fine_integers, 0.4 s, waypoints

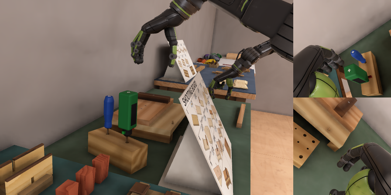R 389 -181 117, 0 -1 -100, 96 28 0, 44, tips 15 18 124, 24 77 126, 7 77 125, -10 40 66, -21 39 59. L 439 395 321, 1 0 -100, -98 -20 -1, 73, tips 15 -3 124, 21 -91 126, 4 -90 125, -13 -91 122, -27 -93 108. Base. Camera 104 1024 408, 47 -84 -26, -86 -51 7
38884,-18059,11659,18833,25100,-127,4368,1504,1787,12447,2368,7652,12572,664,7658,12519,-958,4001,6585,-2121,3923,5935,43919,39490,32123,-24331,19814,-64,7257,1506,-298,12446,2099,-9074,12581,390,-9037,12513,-1287,-9079,12161,-2735,-9257,10792,0,0,0

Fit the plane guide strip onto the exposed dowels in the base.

29817,-31096,6219,20506,23679,-10,4408,1515,1751,12449,2365,7665,12569,660,7672,12515,-963,4008,6531,-2100,3925,5941,43861,39438,32175,-24324,19805,-43,7284,1461,-278,12439,2096,-9091,12579,394,-9034,12513,-1285,-9094,12161,-2726,-9290,10834,15,-6,-3
